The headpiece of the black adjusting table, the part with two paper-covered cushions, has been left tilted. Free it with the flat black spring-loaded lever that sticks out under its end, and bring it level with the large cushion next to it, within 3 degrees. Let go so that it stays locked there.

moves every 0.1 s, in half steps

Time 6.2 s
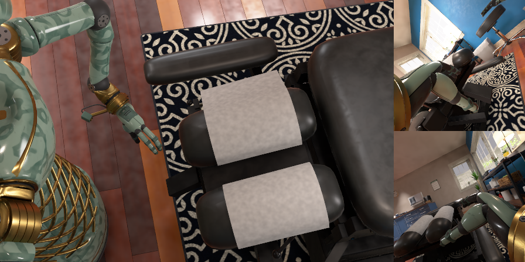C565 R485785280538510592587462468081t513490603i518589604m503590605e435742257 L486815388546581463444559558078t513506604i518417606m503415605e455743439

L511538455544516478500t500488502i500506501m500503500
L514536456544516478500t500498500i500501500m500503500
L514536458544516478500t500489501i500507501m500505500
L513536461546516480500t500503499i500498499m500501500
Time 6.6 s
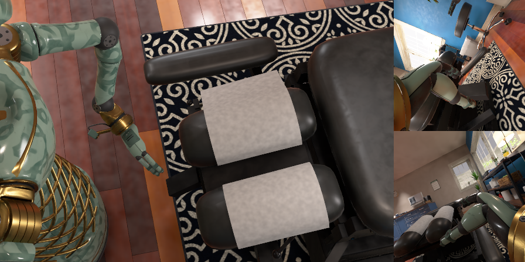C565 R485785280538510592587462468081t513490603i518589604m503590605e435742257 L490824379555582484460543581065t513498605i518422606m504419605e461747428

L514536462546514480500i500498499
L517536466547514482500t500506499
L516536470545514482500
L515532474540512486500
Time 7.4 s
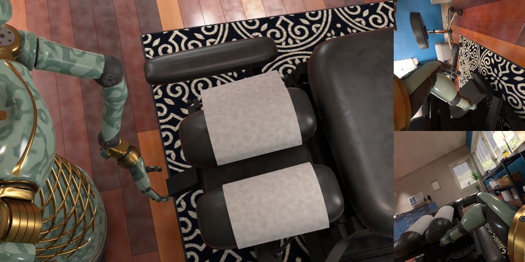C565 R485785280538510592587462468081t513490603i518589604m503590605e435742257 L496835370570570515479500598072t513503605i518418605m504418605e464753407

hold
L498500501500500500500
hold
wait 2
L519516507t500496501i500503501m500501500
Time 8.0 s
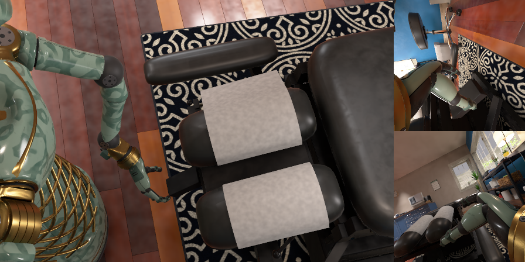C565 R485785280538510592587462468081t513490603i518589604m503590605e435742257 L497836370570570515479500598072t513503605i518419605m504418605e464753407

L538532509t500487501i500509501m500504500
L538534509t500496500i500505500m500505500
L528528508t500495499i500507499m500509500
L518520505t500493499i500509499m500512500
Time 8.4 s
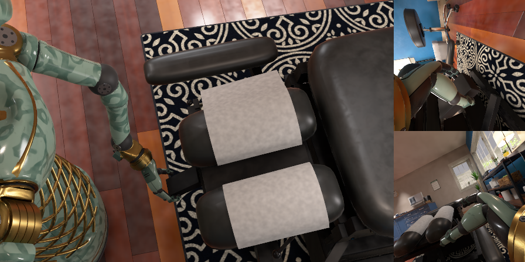C565 R485785280538510592587462468081t513490603i518589604m503590605e435742257 L504843372570570515479500598056t513495605i518427605m504425605e461759405

L511512503t500491500i500511500m500512500
L505506503t500498500i500502500m500501500
Lt500492500i500507500m500501500
L501502504t501477496i499516498m500506499
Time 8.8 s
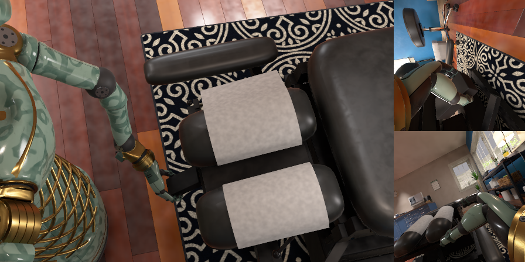C565 R485785280538510592587462468081t513490603i518589604m503590605e435742257 L505844372570570515479500598047t513489605i518430605m504429605e459761404

Lt503464489i499526494m500513497
hold
Lt504463487i500530492m500517496
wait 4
L496496501499500504500
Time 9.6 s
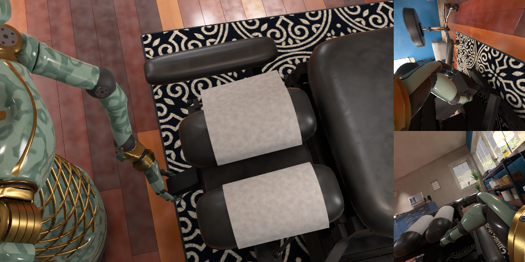C565 R485785281538510592587462468081t513490603i518589604m503590605e435742257 L505844372570570515479500598044t513487605i519431605m503431605e459761404

L492490500499500511500
L487480500497500518500
L483470499496500520500
L480466498494500523500
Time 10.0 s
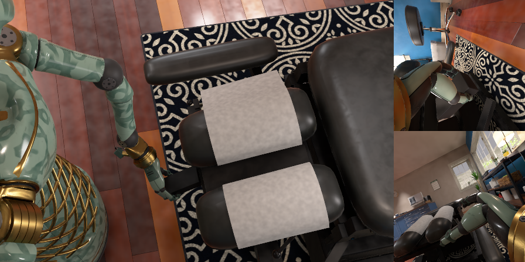C565 R485785280538510592587462468081t513490603i518589604m503590605e435742257 L503840372560579513479500598044t513487605i519431605m503431605e463755406

L483464499496500520500
L485458498495502518500
L485452498496500516500
L485448498498500513500
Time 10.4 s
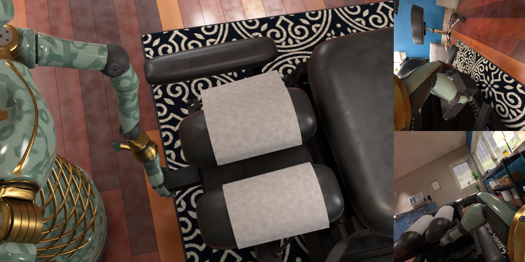C565 R485785280538510592587462468081t513490603i518589604m503590605e435742257 L500832371549587511479500598044t514487605i519431605m503431606e467744409

L485446498497500511500
L485444498497500511500
L487444500497500509500
L489446499498500509500
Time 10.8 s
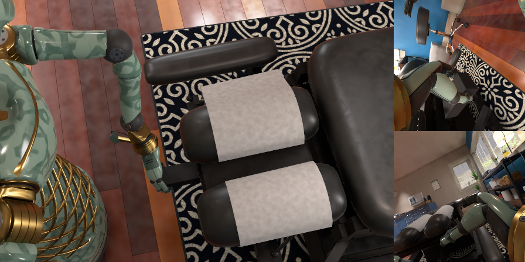C565 R485785280538510592587462468081t513490603i518589604m503590605e435742257 L498822370541591509479500598044t514487605i519431605m503431606e469733411

L489450499498500509500
L492456500
L492464500499500504500
L494472500
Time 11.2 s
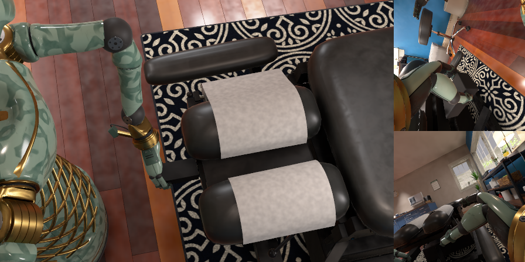C565 R485785280538510592587462468081t513490603i518589604m503590605e435742257 L497815370536593508479500598044t514487605i519431605m503431606e469725412

L494478502499500502500
L496484501
L496488501
hold
hold
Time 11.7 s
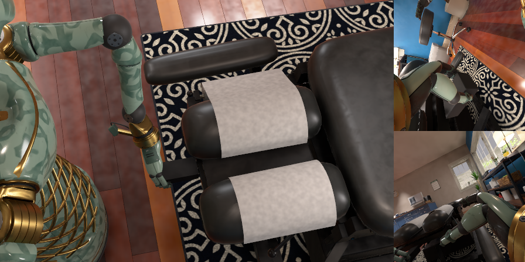C565 R485785280538510592587462468081t513490603i518589604m503590605e435742257 L497814370535593507479500598044t514487605i519431605m503431606e469724413

L496478501501500502500
L496466501499500504500
L496464501497500505500
L496468501499500504500
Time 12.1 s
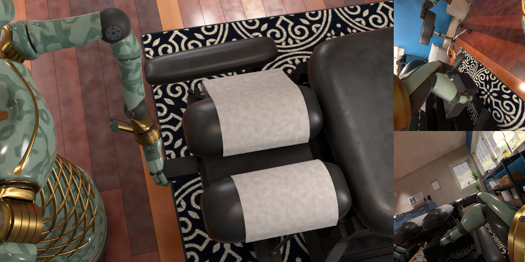C565 R485785280538510592587462468081t513490603i518589604m503590605e435742257 L497810370531595506479500598044t514487605i519431605m503431606e468721415

L498474501
L498480501500500500500
L499484502
hold
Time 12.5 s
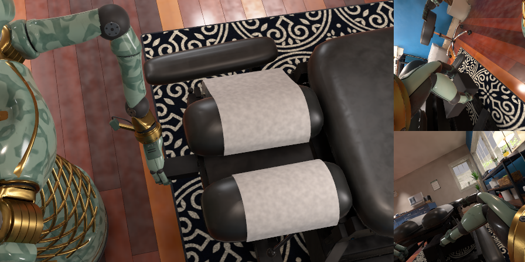C565 R485785280538510592587462468081t513490603i518589604m503590605e435742257 L496808370530595506479500598044t514487605i519431605m503431606e468719416

hold
hold
L496502501501500496500t501463487m501516496
L496516501502500491500
L496530501504500486500e507528481
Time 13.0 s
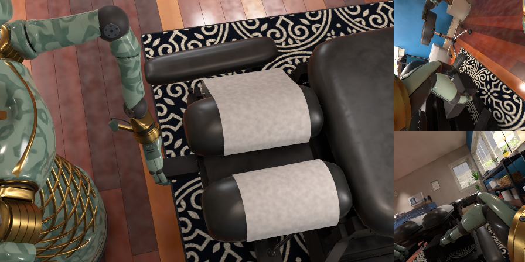C565 R485785281538510592587462468081t513490603i518589604m503590605e435742257 L496809370533594507479500598044t513487605i519432605m504431606e468720415

L499544502505500482500e508540477
L501548504505500475500
L503544503506500471500
L506538505508500472500
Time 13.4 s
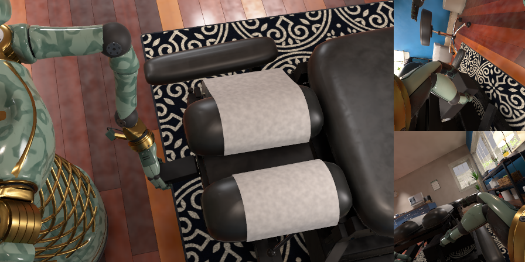C565 R485785280538510592587462468081t513490603i518589604m503590605e435742257 L498817370548587510479501598044t513488605i519432605m504431605e470728410

L507532504507500475500
L506526505505502482500
L504518505505502488500
L503512503
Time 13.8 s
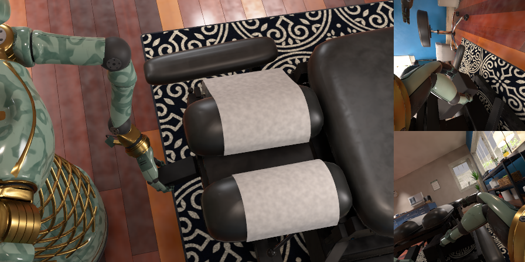C565 R485785280538510592587462468081t513490603i518589604m503590605e435742257 L499821370561579512479501598044t513488605i519432605m504432605e470735406

hold
hold
L502510506501500502500t502470492i498521496m500510498
L502508506501500504500t500489499i499507500m500504500
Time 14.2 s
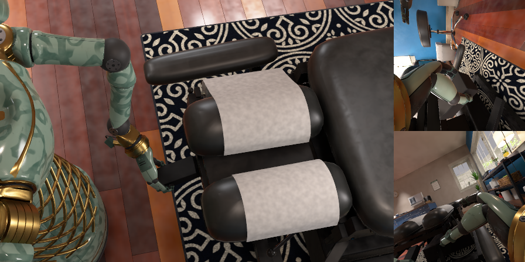C565 R485785280538510592587462468081t513490603i518589604m503590605e435742257 L499821370561578512479501598044t513489605i518432605m504432605e470735406

L501506504501500504500t500501500i500499500m500499500
L501504504501500504500t500502500i501498500m500498500
L501502504499500504500t501503500i501497500m500497500
L496496501t501504500i501497500m500497500
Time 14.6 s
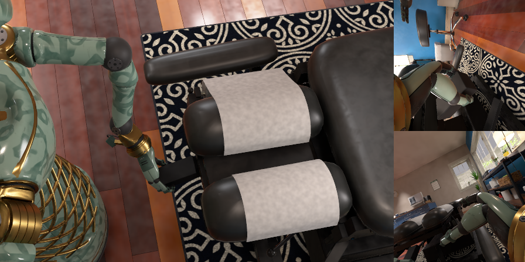C565 R485785281538510592587462468081t513490603i518589604m503590605e435742257 L499822371558580512479500598050t513491605i519429605m504428605e470734406

L489486499t500512499i500489500m500488500
L480474498500500500500t500517499i499482499m500482500
R498498501 L470456497t500513500i499487500m500487500
L462438499t500507500i499496500m500496500
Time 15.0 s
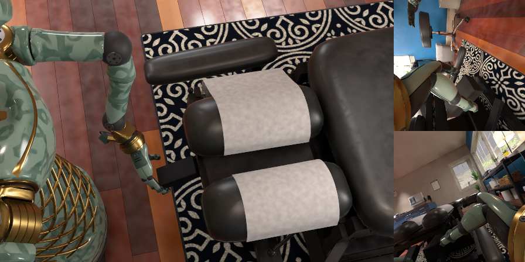C565 R485785280538510592587462468081t513490603i518589604m503590605e435742257 L494814370558581512479500598081t513507604i518412605m504413605e470729406

L466422510
L472414525
L480424529t500499500e481424529
L485444526e482444531
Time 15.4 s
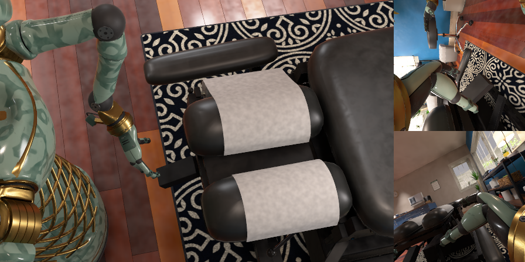C565 R485785281538510592587462468081t513490603i518589604m503590605e435742257 L489798375558581512479500598080t513507604i518414605m504414606e467712410

L492470515
hold
L499500502
hold
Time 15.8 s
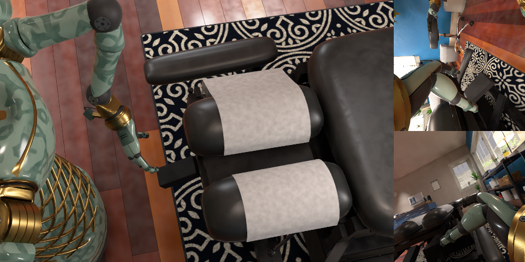C565 R485785280538510592587462468081t513490603i518589604m503590605e435742257 L488795376558581512479500598080t513507604i518414605m504414606e466708412

hold
hold
hold
hold
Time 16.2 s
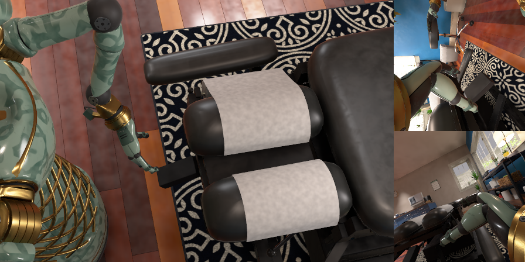C565 R485785280538510592587462468081t513490603i518589604m503590605e435742257 L488795376558581512479500598080t513507604i518414605m504414606e466708412

hold
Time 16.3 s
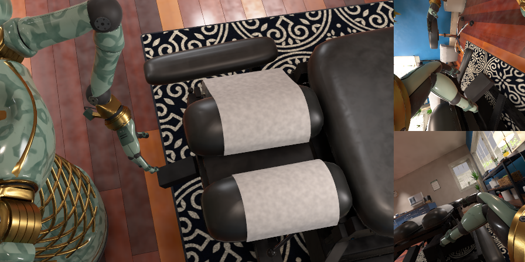C565 R485785280538510592587462468081t513490603i518589604m503590605e435742257 L488795376558581512479500598080t513507604i518414605m504414606e466708412

hold
hold
hold
hold
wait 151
done
